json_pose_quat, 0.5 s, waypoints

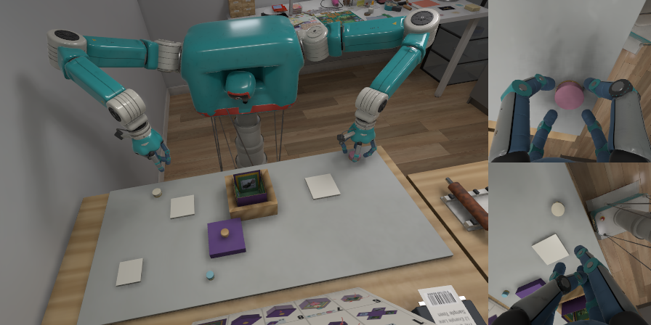R 438 -279 160, -3 6 -100, -41 91 6, 0, tips 0 21 112, 18 0 131, 0 24 130, -17 0 131. L 349 375 38, -1 -1 -100, -39 -92 1, 53, tips 0 33 123, 33 0 123, 0 -33 123, -33 0 123. Base. Camera 1021 13 729, -70 -4 -72, 4 100 -9
{"right": {"position": [0.438, -0.279, 0.160], "rotation": [0.009, 0.210, -0.977, -0.031], "gripper": 0.000, "thumb": [0.000, 0.021, 0.112], "index": [0.018, 0.000, 0.131], "middle": [0.000, 0.024, 0.130], "ring": [-0.017, 0.000, 0.131]}, "left": {"position": [0.349, 0.375, 0.038], "rotation": [0.006, 0.980, -0.197, -0.004], "gripper": 0.053, "thumb": [0.000, 0.033, 0.123], "index": [0.033, 0.000, 0.123], "middle": [0.000, -0.033, 0.123], "ring": [-0.033, 0.000, 0.123]}, "base": [0.000, 0.000, 0.000]}

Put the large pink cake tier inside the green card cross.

{"right": {"thumb": [0.000, 0.023, 0.110], "index": [0.018, 0.000, 0.130], "middle": [0.000, 0.021, 0.129]}, "left": {"position": [0.349, 0.376, 0.034], "rotation": [0.005, 0.980, -0.197, -0.004], "gripper": 0.048, "thumb": [0.000, 0.029, 0.123], "index": [0.029, 0.000, 0.123], "middle": [0.000, -0.029, 0.123], "ring": [-0.028, 0.000, 0.123]}}
